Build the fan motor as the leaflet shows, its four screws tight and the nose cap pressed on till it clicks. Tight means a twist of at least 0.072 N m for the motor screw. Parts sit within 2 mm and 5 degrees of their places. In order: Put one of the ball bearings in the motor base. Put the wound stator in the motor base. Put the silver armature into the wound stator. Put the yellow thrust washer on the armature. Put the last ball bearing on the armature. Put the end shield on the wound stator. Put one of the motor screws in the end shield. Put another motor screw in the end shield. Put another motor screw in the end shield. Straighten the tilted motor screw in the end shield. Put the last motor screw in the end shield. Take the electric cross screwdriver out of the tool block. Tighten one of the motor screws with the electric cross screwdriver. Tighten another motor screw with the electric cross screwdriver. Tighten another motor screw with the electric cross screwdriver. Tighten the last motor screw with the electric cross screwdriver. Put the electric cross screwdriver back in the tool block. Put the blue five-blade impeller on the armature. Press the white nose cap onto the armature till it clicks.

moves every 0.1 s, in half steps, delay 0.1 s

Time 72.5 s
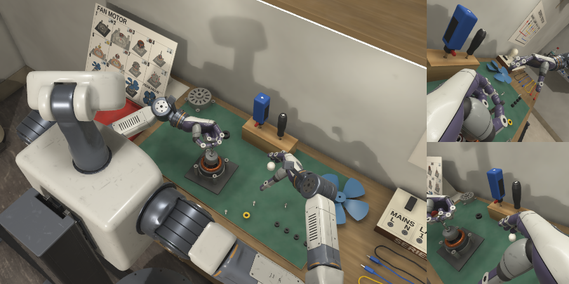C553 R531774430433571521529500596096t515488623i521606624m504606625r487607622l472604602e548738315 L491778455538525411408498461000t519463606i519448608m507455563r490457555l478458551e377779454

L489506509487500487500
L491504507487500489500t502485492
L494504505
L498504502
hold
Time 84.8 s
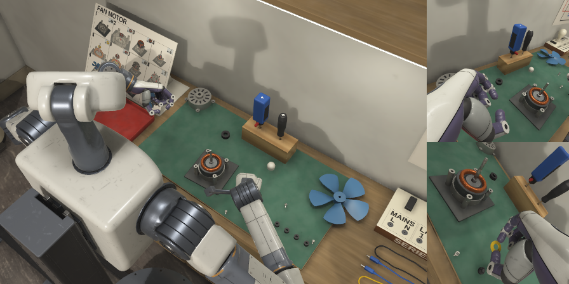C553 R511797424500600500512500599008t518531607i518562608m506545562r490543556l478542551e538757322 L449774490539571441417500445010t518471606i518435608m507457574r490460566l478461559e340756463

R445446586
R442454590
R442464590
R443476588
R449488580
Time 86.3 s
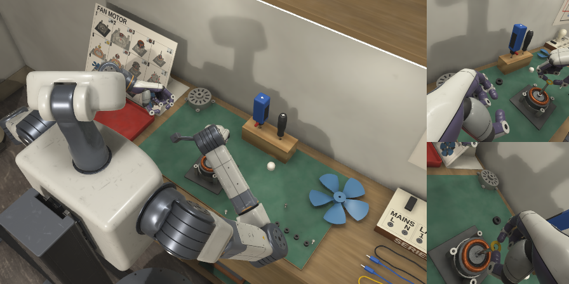C553 R489785459502600501512499599008t518531607i518562608m506545562r490543556l478542551e525771369 L448774491539571441417500445010t518471606i518435608m507457574r490460566l478461559e340756463

R500518500
R500520500
R500526500
R500528500
R500528500
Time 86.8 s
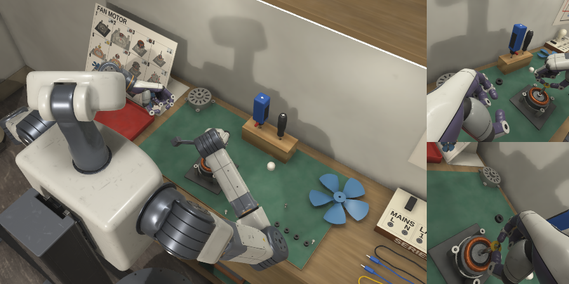C553 R489790459502600501512499599008t517531607i518562608m506545562r490543556l478542551e525772367 L448774491539571441417500445010t518471606i518435608m507457574r490460566l478461559e340756463

R500526500
R500528498
R500530498
R500530500
R500526500
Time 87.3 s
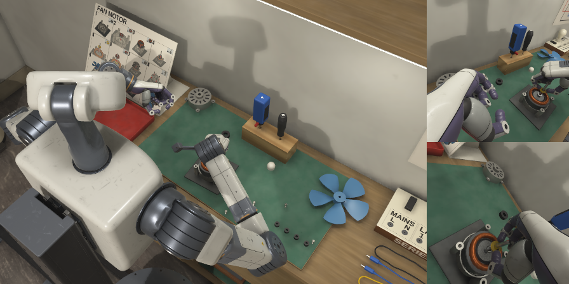C553 R489797458502600501512499599008t517531606i518562608m506545562r490543556l478542551e524773364 L448774491539571441417500445010t518471606i518435608m507457574r490460566l478461559e340756463

R500522500
R500518500
R500512500
hold
hold
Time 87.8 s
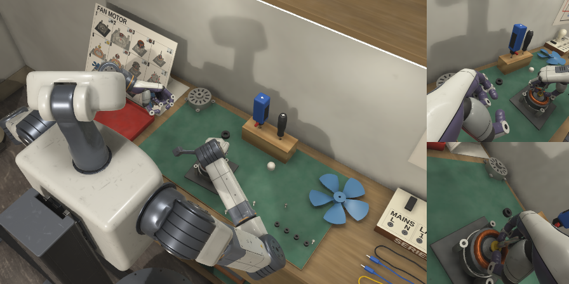C553 R489801458502600501512499599008t517531607i518562608m506545562r490543556l478542551e523774362 L448774491539571441417500445010t518471606i518435608m507457574r490460566l478461559e340756463

hold
Rt500502499i501496498 L490508495504506500500t499510502i499491500
Rt501500500i500499500 L479520490508514501500
Rt500498500i500502500 L463534485512524503500
R500496500t499495500i499505500 L453542482514528503500t499502499
R500480500t499494501i499507500m500499503r500499502l500499501 L448550480516532503500
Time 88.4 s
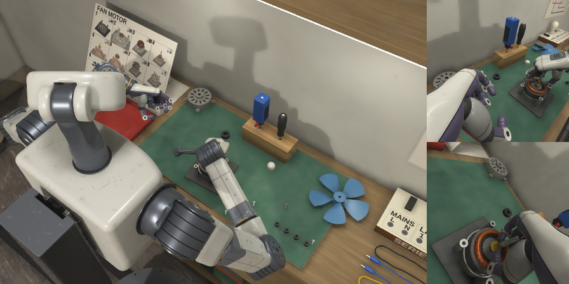C553 R489801458502600501512499599009t517530607i518563608m506545562r490543556l478542551e523774362 L443779489532575441411502454024t517481608i517427608m507457574r490460566l478461559e339756462

R500458500t500497500m500499506r501496504l501497503 L444554475518536503500
R500434500r500499505l500499504 L442554475518538505500t500500499
R502420498500500502500m500500506r500499503l500499503 L440554475518536505500
R517420489501502512500i500500499m500500506r500501505l501499506 L440554475518536505500
R536432477504504524500 L442552473518536505500
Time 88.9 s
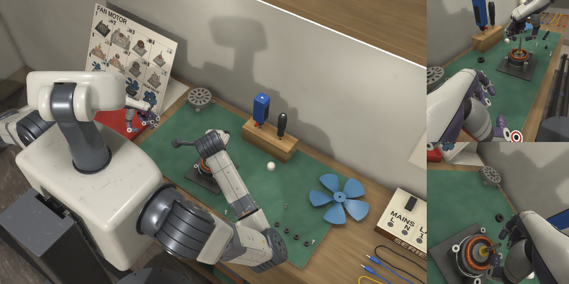C553 R489788458501600502512498599016t517526607i517569608m506544570r490541561l478540555e524773366 L429792483513583446402503482024t516480606i517426608m507457574r490460566l478461559e334753459

R557452465505506533500m500500503 L444548475518534505500
R570466456507508537500r500500502 L450544476516532503500
R576476450507508539500 L457534480512526503500
R576482450507508539500r500499501 L469524485508518503500
R576486450507508539500r500499501 L481514492506510502500
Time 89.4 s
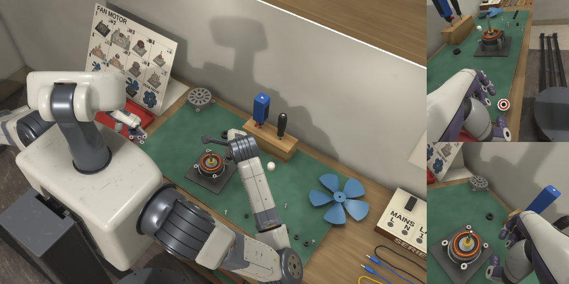C553 R503778449473596507518497598016t517526607i517569607m506544574r490541565l479539559e532769352 L416803478497590456400501508024t516480606i517426608m507457574r490460566l478461559e329750456

R576490450507508539500
R577492448507508539500
R577494448507508539500
R572496452507508537500
R566498457507506533500
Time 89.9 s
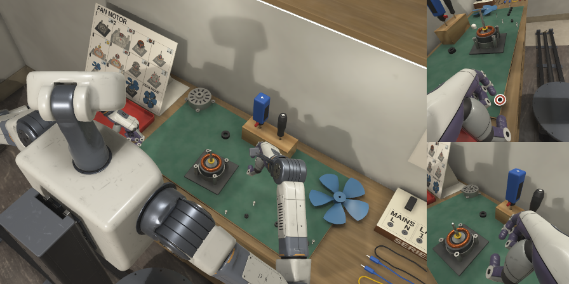C553 R520775437445582515525499597016t517526607i517569607m506544574r490540566l479539559e536762329 L414804477495591458401500511024t516480606i517426608m507457574r490460566l478461559e328749456

R551500466506504525500
R536500477503504518500
R519502488501502510500
R508502495
R502502498500500502500
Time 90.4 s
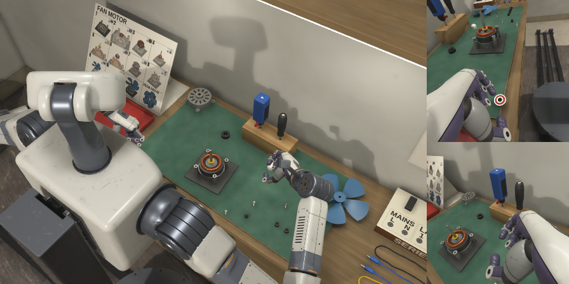C553 R529774431433571520529500596016t517526607i517569607m506544574r490540566l479539559e535759320 L414804477495591458401500511024t516480606i517426608m507457574r490460566l478461559e328749456

R500500500
hold
hold
L510500497
L523502492
L531514489
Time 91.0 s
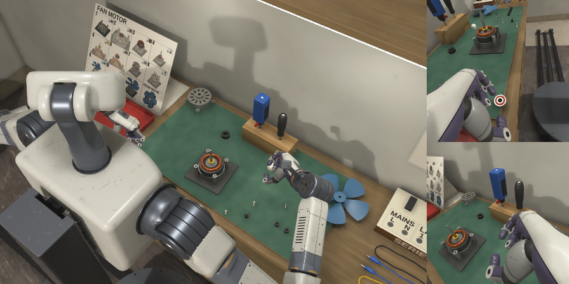C553 R530774431432571520529500596016t517526607i517569607m506544574r490540566l479539559e535759320 L415804477495591458401500511024t516480606i517426608m507457574r490460566l478461559e328750456

L531528489500502500500
L529536490
L525538490
L517538493
L506536497
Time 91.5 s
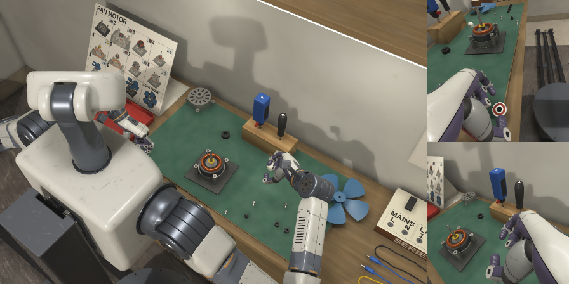C553 R530774431432571520529500596016t517526607i517569607m506544574r490540566l479539559e535759320 L422811474495591458401500512024t516480606i517426608m507457574r490460566l478461559e334756456

L502530500
L500524500
L500514500
L500506502
L500502502
